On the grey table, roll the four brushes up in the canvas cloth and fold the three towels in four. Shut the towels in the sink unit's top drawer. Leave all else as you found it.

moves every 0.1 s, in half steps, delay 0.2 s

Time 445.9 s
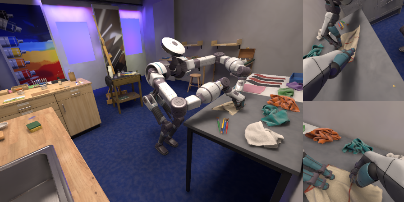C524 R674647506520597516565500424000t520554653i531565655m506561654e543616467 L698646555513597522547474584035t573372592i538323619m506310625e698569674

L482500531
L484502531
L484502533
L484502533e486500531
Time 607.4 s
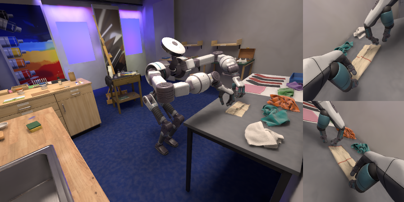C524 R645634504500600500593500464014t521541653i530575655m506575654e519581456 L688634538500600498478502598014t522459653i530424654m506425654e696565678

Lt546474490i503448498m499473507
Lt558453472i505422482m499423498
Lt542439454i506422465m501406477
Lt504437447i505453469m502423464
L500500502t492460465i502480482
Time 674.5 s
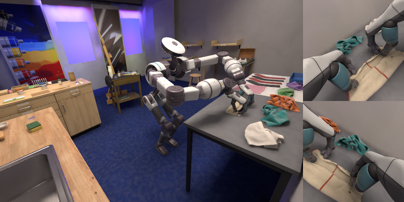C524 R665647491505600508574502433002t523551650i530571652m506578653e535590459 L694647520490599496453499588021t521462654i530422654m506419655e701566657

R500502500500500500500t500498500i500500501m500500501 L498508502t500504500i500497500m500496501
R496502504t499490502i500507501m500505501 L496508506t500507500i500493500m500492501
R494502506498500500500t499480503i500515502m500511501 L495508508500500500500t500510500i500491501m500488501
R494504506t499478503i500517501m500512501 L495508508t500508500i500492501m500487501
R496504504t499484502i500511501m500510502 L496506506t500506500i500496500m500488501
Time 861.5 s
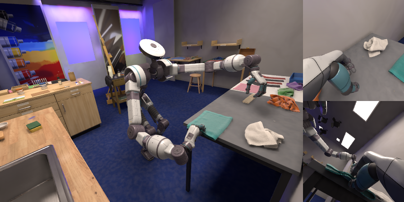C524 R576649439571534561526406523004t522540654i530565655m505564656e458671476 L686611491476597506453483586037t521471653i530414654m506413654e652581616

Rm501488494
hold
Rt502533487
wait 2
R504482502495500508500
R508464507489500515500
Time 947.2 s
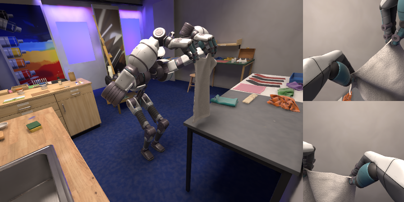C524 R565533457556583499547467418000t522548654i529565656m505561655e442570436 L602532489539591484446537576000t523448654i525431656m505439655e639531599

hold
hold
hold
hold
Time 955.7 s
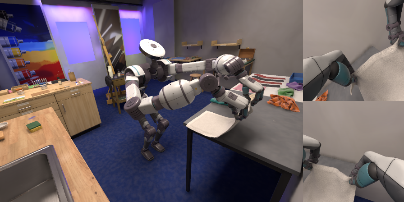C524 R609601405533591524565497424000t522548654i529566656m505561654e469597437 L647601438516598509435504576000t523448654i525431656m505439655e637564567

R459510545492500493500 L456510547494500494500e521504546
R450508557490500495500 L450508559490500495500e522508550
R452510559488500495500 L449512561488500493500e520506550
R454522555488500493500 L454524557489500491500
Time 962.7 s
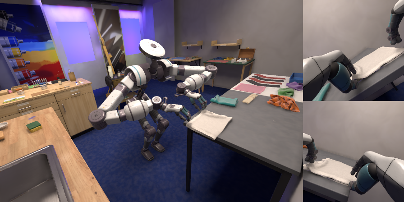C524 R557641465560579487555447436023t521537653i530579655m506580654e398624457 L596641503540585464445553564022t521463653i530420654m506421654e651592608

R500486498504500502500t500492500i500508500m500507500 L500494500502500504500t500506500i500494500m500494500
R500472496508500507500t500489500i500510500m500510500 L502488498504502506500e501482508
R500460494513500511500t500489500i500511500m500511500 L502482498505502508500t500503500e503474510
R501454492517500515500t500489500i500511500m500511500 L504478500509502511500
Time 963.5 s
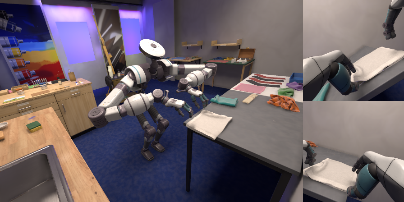C524 R556631463551586498561463430059t521518653i530598655m506598654e402616452 L596635503531590470441543569034t521469653i530414654m506415654e652587611

R494500466488474493500e451458512 L504482500509506513500
R495502458488472493500 L504486500509508511500
R497504452488472493500 L506490500510512507500
R500504448489472491500 L508492499508516503500e504480534
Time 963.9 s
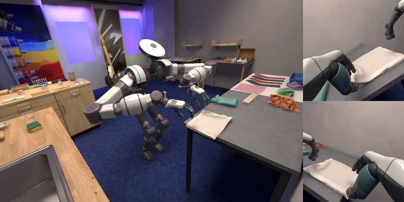C524 R556630456552585503573457446062t521517653i530599655m506599654e393607454 L597631503519595477440530574034t521469653i530414654m506415654e652582617

R500504446487474491500 L510494499506518502500
R500504446488474493500 L510494499506518502500
R503504452488476493500 L508494499506516502500
R505502454490478493500 L510494499506514502500
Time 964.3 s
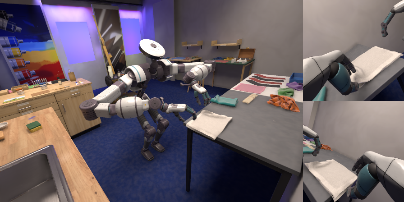C524 R556631447555583506578450463062t521517653i530599655m506599654e390602455 L598630503516597479448526581034t521469653i530414654m506415654e653579622

R507504460490480493500e513490491 L510496499506514502500
R506502466492482493500e515506493 L510496499504514502500
R508506473494482494500e512528497 L510494497504512502500
R508506473497482492500e518548499 L512494495504512502500
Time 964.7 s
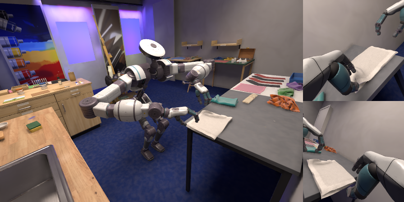C524 R557631439558581509581444480062t521517653i530599655m506599654e391597453 L600629503512598482456521587034t521469653i530414654m506415654e652577627

R508510471497482488500e520564503 L512496495506514502500
R510512469499480486500e526578506 L514498497506516504500
R512514467499476484500 L518496495506516504500
R514518467499476482500 L520496495506518502500
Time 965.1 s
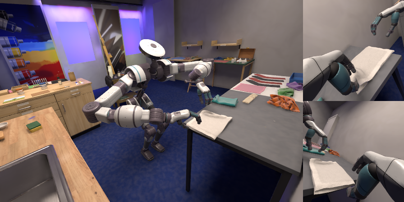C524 R559632433563576517578437493062t521517653i530599655m506599654e396610453 L603628502509598485466517593034t521469653i530414654m506415654e652576632

R514522467499476482500 L521496493506518502500
R514524467499476482500 L521496493508518503500e499484512
R514526469499476484500 L523496492508516503500
R514528469499476484500 L523496492506516502500
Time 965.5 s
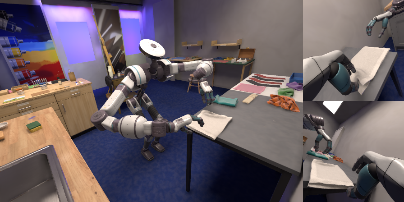C524 R562635427568568527570429505062t521517653i530599655m506599654e404624454 L606627501506599488477513596034t521469653i530414654m506415654e652575635

R516530469499476484500e584560502 L523498492506518502500
R518530469499476484500e594560505 L525498492506518502500
R518532471499476484500e598548503 L527498492508516503500
R520534471499474484500e604536500 L527498492508516503500
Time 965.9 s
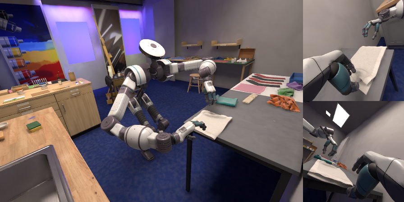C524 R565640421570559539558420517062t521517653i530599655m506599654e419638455 L611627499503600493489507599034t521469653i530414654m506415654e652572636

R520534471499476486500e612528500 L525498490506518502500
R520532475499478488500e604514498 L523500492506516504500
R517526481499480490500 L523498492504512502500
R513520487499486492500 L516500495504510502500
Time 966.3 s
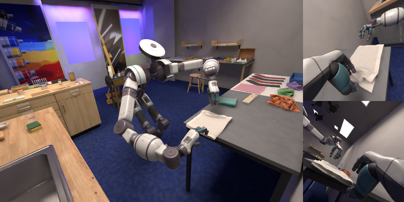C524 R568647416570550551543414526062t521517653i530599655m506599654e440647456 L616626498501600498501502600034t521469653i530414654m506415654e652572635

R511512491498490496500 L510498497
R504506494 L504500498502504500500
R502500498
L500500500500500500500
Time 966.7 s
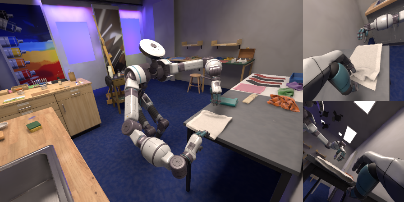C524 R571650414567546558535411530062t521517653i530599655m506599654e456646455 L619626497500600500508500600034t521469653i530414654m506415654e652571633

hold
L498500500500498500500t500501500i500499500m500499500
L492506493500486500500t500505500i500495500m500495500
L485514485500474500500t500508500i500492500m500492500
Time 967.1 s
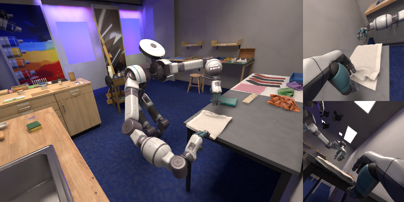C524 R570650414567547557536412531062t521517653i530599655m506599654e456646455 L619626497500600500507500600035t521469653i530414654m506414654e652572633

L481518481500466500500t500510500i500490500m500490500e502494474
L479516480500464498500t500510500i500491500m500491500e501490464
L481514481500464498500e501492462
L479514480500464498500
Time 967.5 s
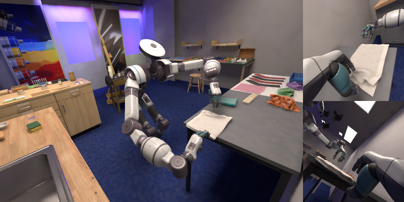C524 R570651414567547557536412531062t521517653i530599655m506599654e456646455 L616629494499600500489500599053t521478653i530405655m506405654e652571629

L481516481500464500500
L481518481500464500500
L479516480500464498500
L479516480500464498500e496500442
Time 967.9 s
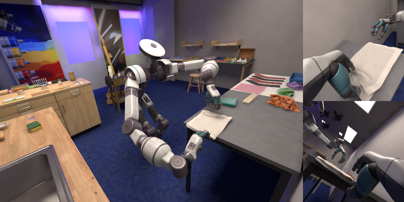C524 R570650414567547557536412531062t521517653i530599655m506599654e456646455 L612632490499600500463499593062t521483653i530401655m506401655e652570621

L479516480500464498500e494496439
L481516483500466498500e494498443
L487520489500478498500
L494526496
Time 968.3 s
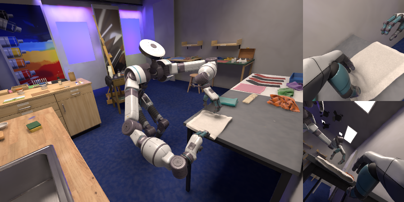C524 R570650414567547557536412531062t521517653i530599655m506599654e455646455 L608636485500600500438500578062t521483653i530401655m506401655e651571606

R502500500 L500528500500498500500
L502526500
L500528500
L500526500
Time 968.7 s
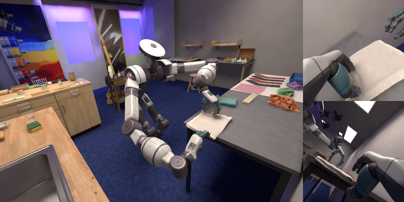C524 R571650414567547557536412531062t521517653i530599655m506599654e456646455 L607641485500600500435500576062t521483653i530401655m506401655e651573604

L508518507
L515508515e503498520
L519500519
L519498519
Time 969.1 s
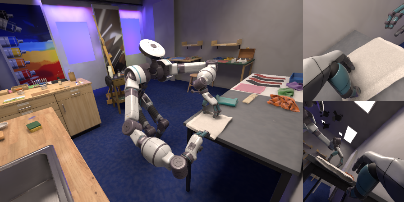C524 R571650413567547557536412530062t521517653i530599655m506599654e456646455 L608645486500600500435500576062t521483653i530401655m506401654e651576605

L519502517
L521502518
L521500518
L519500519
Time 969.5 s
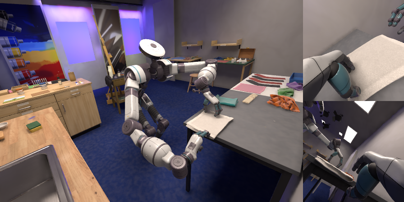C524 R571650413567547557536412531062t521517653i530599655m506599654e456646455 L612645490500600500435500576062t521483653i530401655m506401654e652576611

L519500519t501500500
L519500519e502494528
L521500518
L519498517t499500500
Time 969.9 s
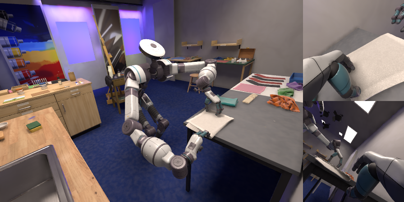C524 R571650414567547557536412531062t521517653i530599655m506599654e456646455 L616645493500600500435500576062t522483653i530401655m506401654e652576615

L513482513
L509460511
L506446506
L504448506e497472508
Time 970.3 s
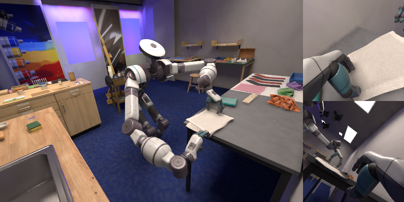C524 R571650413567547557536412531062t521517653i530599655m506599654e456646455 L619641497500600500435500576062t522483653i530401655m506401654e652574622

L502466504
L502486502
hold
hold
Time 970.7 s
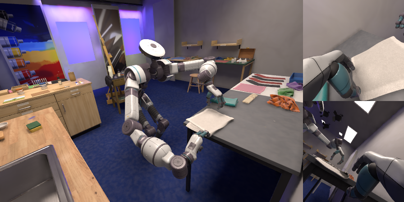C524 R570650414567547557536412531062t521517653i530599655m506599654e456646455 L620634498500600500435500576062t522483653i530401655m506401654e652571623

L502500502500504500500t500498500i500501500m500501500
L502500504498510500500t500495500i500505500m500505500
L505500508494516500500t500492500i500508500m500508500
L507500511490520499500t500490500i500510500m500510500
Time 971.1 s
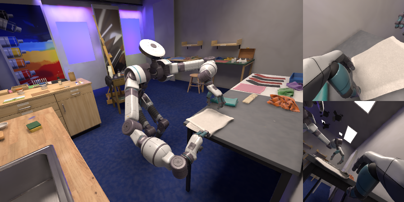C524 R571650413567547557536412531062t521517653i530599655m506599654e456646455 L620634498500600500437500578058t522481653i530402655m506403654e652571625

L509500513488526499500t500497500i500505500m500505500
L509500515488530499500t500497500i500504500m500504500
L511500517488532501500t500497500
L511500517486534501500t500501500i500501500m500501500e491508570
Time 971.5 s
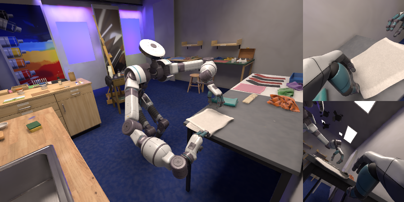C524 R571650413567547557536412531062t521517653i530599655m506599654e456646455 L622634500501600492452507588042t522474653i530411655m506411654e652574636

L513500517486534501500t500495499i500504499m500502499
L513500517486534501500t500499500i500501500m500501500
L513500517486534501500t500497500i500501500
L511502515486532499500t500493499i500504500m500502500
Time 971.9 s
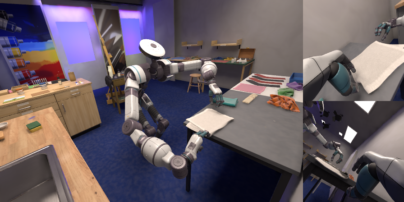C524 R571650414567547557536412531062t521517653i530599655m506599654e456646455 L624633503498599485472514595037t522471653i530414654m506413654e650575646

L511500515488532499500t499500500i500499500m500499500
L513500515488534501500m500499500
L513500515486534501500t500504501
L513502517486532501500
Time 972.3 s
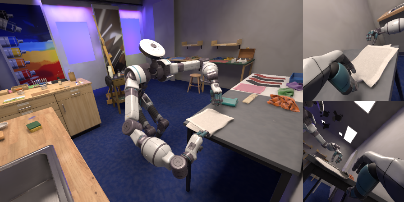C524 R571650413567547557536412531062t521517653i530599655m506599654e456646455 L626633506494597476499524597035t521469653i530414654m506413654e648578657

L513502515488532499500e494506522
L513500515488532499500
L513498513488534499500
L513500515488534501500
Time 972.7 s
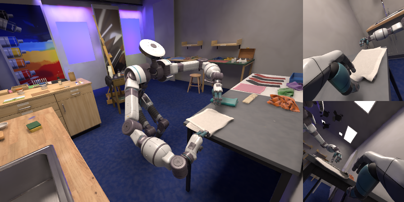C524 R571651414567547557536412531062t521517653i530599655m506599654e456647454 L629633509488594469521533592038t521471653i530413654m506413654e646580662

L511502513488530501500
L509502511490526499500
L506500506492518499500
L504498504494512500500
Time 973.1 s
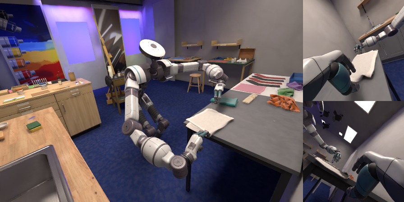C524 R571650414567547557536412531062t521517653i530599655m506599654e456647454 L630633511482592464538540584038t521471653i530413654m506413654e646584663

L502500502498506500500
hold
hold
hold
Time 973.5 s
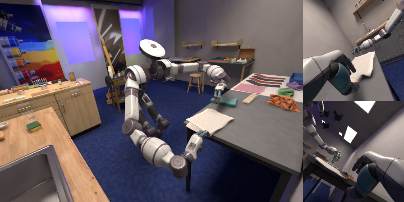C524 R571650413567547557536412531062t521517653i530599655m506599654e456647454 L631633512479591463544542579038t521471653i530413654m506413654e646586662

R498492502498500502500t500503500i500498500m500498500
R498482506496500506500t500507500i500495500m500495500
R495466512491500509500t500510500i500492500m500492500
R495454518487500513500t500511500i500490500m500490500e463472485
R492444522485500517500t500510500i500489500m500489500e455462481
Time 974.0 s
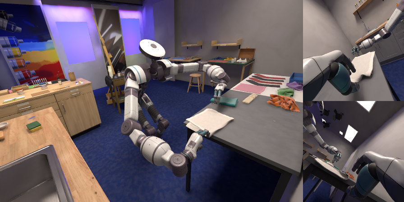C524 R570647415565551556539414533051t521523653i530594655m506594654e453645454 L631633512479591463544542579038t521471653i530413654m506413654e646586662

R492440529482500521500t501500500i500498500m500499500
R493448536482500523500t501509498i500493498m500496499
R495454538482500521500t500500501i500497500m500497500
R495468540482500521500t500502500i500497500m500495500
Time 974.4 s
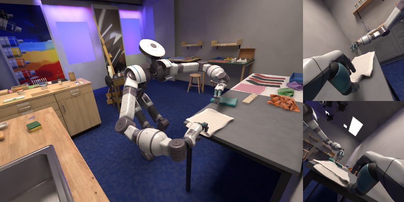C524 R569638419558565550549424542036t522530653i530586655m506587654e446639451 L631633512479591463544542579038t521471653i530413654m506413654e646586662

R493482544482500521500t500503500i500499500m500499500
R494492552482502521500t501516496i500491498m500495498e461468489
R496494558482504521500t499500500i500501500m500499500e463466489
R499496566482504521500t500504499i500497500m500497500e469468492
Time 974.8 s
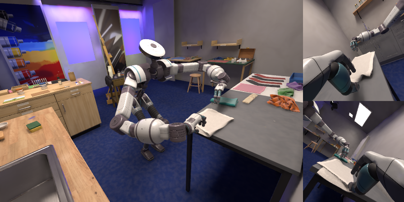C524 R567633427546579540560439551026t522535653i530582654m506583654e438632448 L631633512479591463544542579038t521471653i530413654m506413654e646586662

R501498572482504521500t499492502i500504501m500502501
R502500576482504523500i500502501
R504500581484504523500
R506500583484502521500
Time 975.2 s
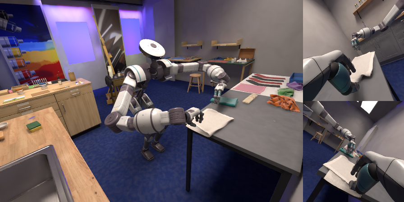C524 R566633443532591525572459556025t521536653i530581654m506582654e430624445 L631633512479591463544542579038t521471653i530413654m506413654e646586662

R506502583484502521500
R506504581482504521500e515470487
R506506579482504521500e523470486
R507510573484502521500
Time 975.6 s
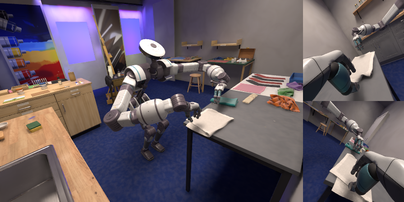C524 R567634459517598513578479558028t521534653i530582655m506582654e432619443 L631633512479591463544542579038t521471653i530413654m506413654e646586662

R507518569487502519500
R508528557491502515500
R507536543493500510500
R504532528496498506500
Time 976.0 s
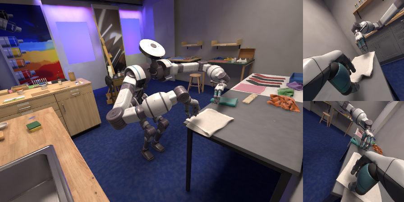C524 R568637472505600503581495558028t521534653i530582655m506582654e437616441 L631633512479591463544542579038t521471653i530413654m506413654e646586662

R503524518498500504500
R501520510
R500520504
R500518500
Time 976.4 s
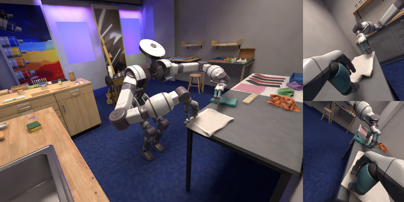C524 R568643477500600500581500558028t521534653i530582655m506582654e441617441 L631633512479591463544542579038t521471653i530413654m506413654e646586662

R500514500
R500508500
hold
hold
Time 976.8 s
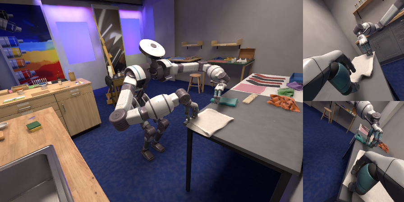C524 R568647477500600500581500558028t521534653i530582655m506582654e441619442 L631633512479591463544542579038t521471653i530413654m506413654e646586662

R500502500
R500504500
R500506500
hold
Rt501500500m500501501
hold
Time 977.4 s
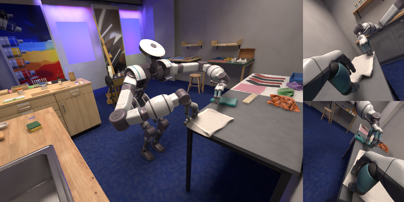C524 R568647477500600500581500558028t521534653i530582655m506582654e441619442 L631633512479591463544542579038t521471653i530413654m506413654e646586662

hold
Rt500504500i500496500m500498500
Rt500505500i500495500m500496500
Ri500494500m500496500
R498506500t500505500i500494500m500495500
Rt500504500i500494500m500495500
Rt500505500i500493500m501500500
